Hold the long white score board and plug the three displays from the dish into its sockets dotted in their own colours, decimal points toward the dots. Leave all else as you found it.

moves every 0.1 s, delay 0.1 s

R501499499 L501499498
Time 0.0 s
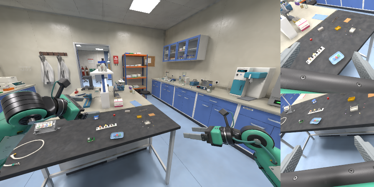C517 R563580348431539561571523566110e631620252 L439549353528538588580541457110e361594296

L500499499
R500499498 L499499502499500500500
L497500508498501500500e502501502
L496502514496501500500e503503505
L494505520494501500500e505503507
L493508525492502501500e505504508
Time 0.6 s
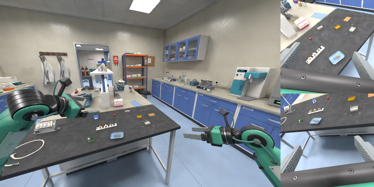C517 R562580348431539561571524566110e631620252 L437550358529542586580539454110e362595298

L492511531491503501500e506505509
L492514536490504501500e507505511
L492518540489505501500e509505513
L493523543488505501500e511505515
L494529545488506501500e514504517
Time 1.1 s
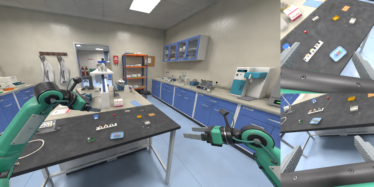C517 R562580348431539561571524566110e631620252 L433558377534558574576530442110e366598304

L496534546488507502500e515504518
L498537546487508503500e515500520
L500541545487509503500e517499522
L501543543488509503500e518499522
L501545540489509504500e519498522
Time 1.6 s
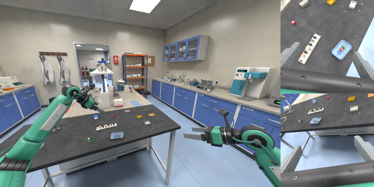C517 R562580348431539561571524566110e631620251 L432578402541575552564516425110e375598315

L500544536489509505500e518494521
L499542532490508505500e517491520
L498540529491508505500e517490519
L496536525493507505500e516489518
L494532521494506506500e516489517
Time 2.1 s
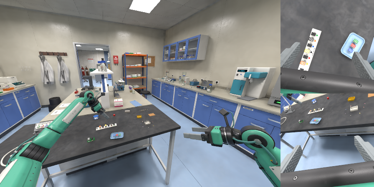C517 R562580348431539561571523566110e631620251 L431602420541587529550505414110e383593325

L491527517494505506500e515488515
L489522514495504505500e514488514
L488518511496504504500e513489513
L489513508497503504500e510490509
L490509506498502504500e509491508
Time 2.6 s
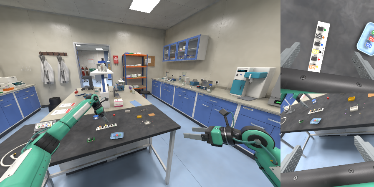C517 R562580348431539561571524566110e631620251 L426615429535592516542500409110e389587331

L491506505499501503500e508493507
L494503503499501502500e507494505
L497501500
L499499499500500501500
hold
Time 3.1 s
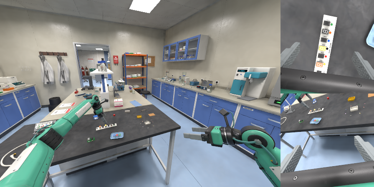C517 R562580348431539561571524566110e631621251 L422618431532594513540499408110e391585333

hold
hold
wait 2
L501497497
hold
hold
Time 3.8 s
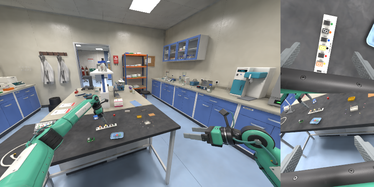C517 R562580348431539561571524566110e631620251 L422618431531594513540500408110e390585333

hold
L501505499500500500460
L502511499500501500460
L502519500501501500460
L502524501
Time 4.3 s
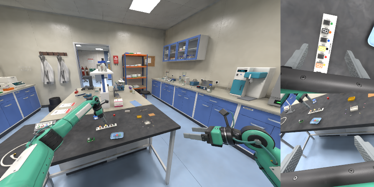C517 R562580348431539561571524566110e631620251 L423623432532594513539500408059e391586333

L502527500
L502526500500501500500
L501521499
L501515499
L500507499
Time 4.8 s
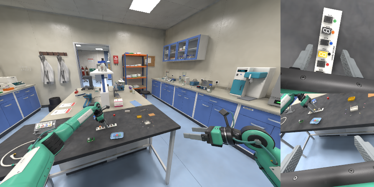C517 R562580348431539561571524566110e631620251 L423636432532594513538500407060e392591332

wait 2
L501498498
hold
L501501498
L500503499
hold
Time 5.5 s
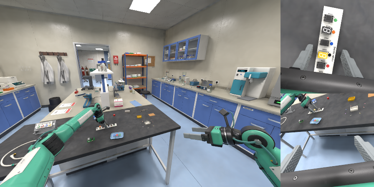C517 R562580348431539561571524566110e631620251 L423637432532594513538500408060e392592332

hold
L501498498
L501498498500500500460
L501498498500500500460
L501498499500500500460
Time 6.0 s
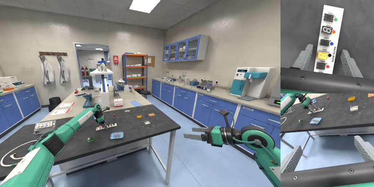C517 R562580348431539561571524566110e631620251 L423637432532594513538500408049e392592332

L500499499500500500461
hold
hold
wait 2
R497501501500500500460 L501488498
R493503504500500499460 L502478498500499500500
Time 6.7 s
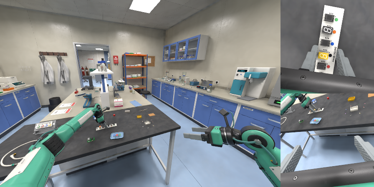C517 R562581348431539561571524566110e631621251 L423637432532594513538500408039e392591332

R487506507500500498460 L506476497500494500500
R481510511501500497460 L512482496500488500500
R473515517501500496460 L521486495500479500500
R467517522500500496460 L528489494500471500500
R463520524500500496470 L536492492500466500500
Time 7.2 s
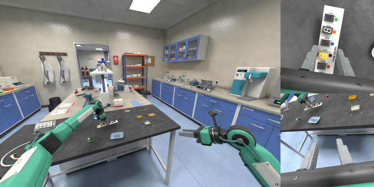C517 R552587355433542561572519567019e624621259 L430628431527594520559500419039e388590330

R462521525500501495500 L541493490500465499500
R461522526500501495500 L544494489500464499500
R461522526501500496500e468504524 L545496489500463499500
R462523526501500496500 L545499489500464500500
R462525526500501495500 L544500488500464500500
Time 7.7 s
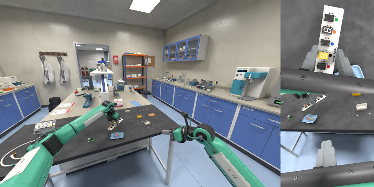C517 R529600370437548561573513567000e609622272 L454626426507594533598500478039e395592334

R462525526500501495500 L544502487500463500500
R463525525501501496500 L542503487500463500500
R464526526501500495500 L538506487500464500500
R465527526500500495500 L532508489500466500500
R467528525500501496500 L523510492500474500500
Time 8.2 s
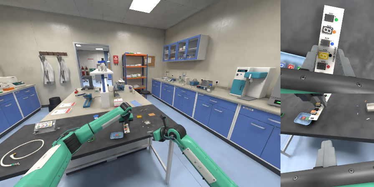C517 R511613383441553561574506567000e592620282 L473628420487594532593500538039e414597342

R471528523501501496500 L515512494500484500500
R477524519501500496500 L507515496500492500500
R483520514500500496500 L503517497
R491514509 L500514498
R495508505 L500508499
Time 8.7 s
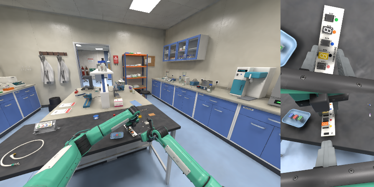C517 R498626394445557561575501566000e579618286 L479637418480594528582501557039e420601342

R499503501 L501502499
R500501500
hold
hold
hold
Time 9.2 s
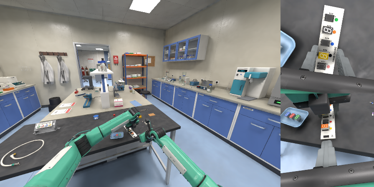C517 R497628396445557561575500566000e578618287 L479637419480594528582501557039e420601343

hold
R501498499
R501497498
hold
R501498499500500499500
R501499499
hold
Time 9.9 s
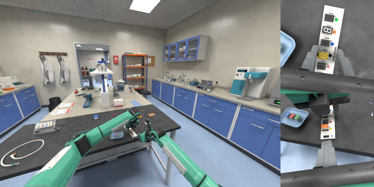C517 R497627396446558561575500566000e578618287 L479637419480594528582501557039e420601343

L501502499500500500517
L501500499
L501493499
L501483499
L500477499500505499500
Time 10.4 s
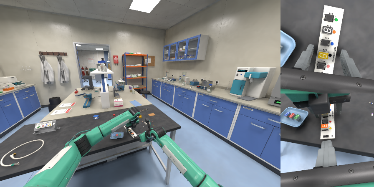C517 R497628395446558561575500566000e578618287 L479634418480594528582501557056e420600343

L499479497499512499500
R499498499 L497483496497524498500
R499499500 L494483493494537498500e480495495
R497500502 L488483489493545499475
R496500505 L483486485492548500500
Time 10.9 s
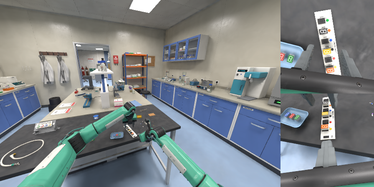C517 R497628396446558561575500566000e577618287 L476625416497596526600501508056e410596341

R494500507 L479489483492549501500
R494500507 L477492481492550502500
R494501507 L475495481493550504500
R494502508 L474499481494549506500
R494502508 L475502482494549507500
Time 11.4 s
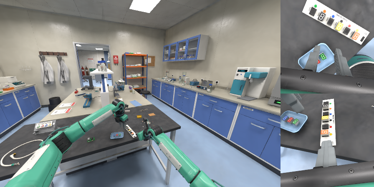C517 R493629401446558561575500566000e572615290 L462623406508599507561501420031e397590335

R494503507 L477505484495548507500
R494504506 L482507488497542507500
R496506505 L488509491499531505500
R497505503 L494510495499518503500
R499503500 L498510497
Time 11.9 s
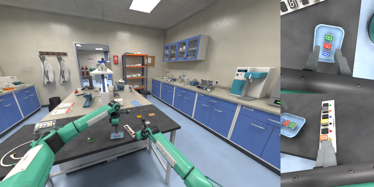C517 R490632405446558561575500566000e567613291 L455627402501600500509500400031e393589333

R500501499 L500507499500502501500
L501502499
hold
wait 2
R501500498
R501502498
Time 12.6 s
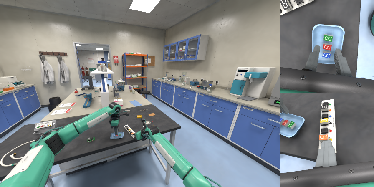C517 R490632405446558561575500566000e567613291 L455629402500600500507500400031e393589333

R501504498
R500504498
R500503498
R501504499
hold
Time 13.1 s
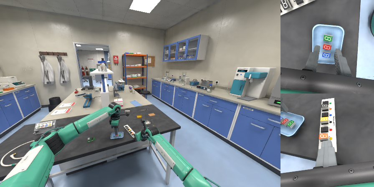C517 R490633405446557562575500566000e567614291 L455629402500600500507500400031e393590333

hold
hold
L499503499
L498508498
L498511498500499500500
L500512499
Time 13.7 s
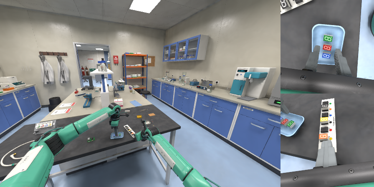C517 R490633405446557562575500566000e567614291 L454632401500600500507500400031e392591333

L501509500
R501503498 L501506500
hold
L500500499
L500499499501500500469
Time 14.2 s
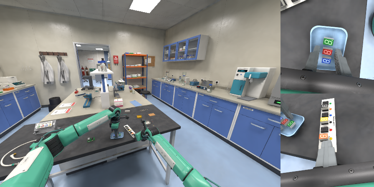C517 R490633405446557562575500566000e567614291 L455636402500600500508500400031e392592332

R501503499
hold
hold
hold
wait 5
L501492499
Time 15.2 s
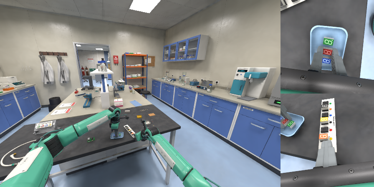C517 R490633405446557562575500566000e567614291 L454636402500600501508501400018e392592332

L501484499500499500500
L502482500500492500500
L504484500499483500500
L510486502499470500500
L516486504500458501500
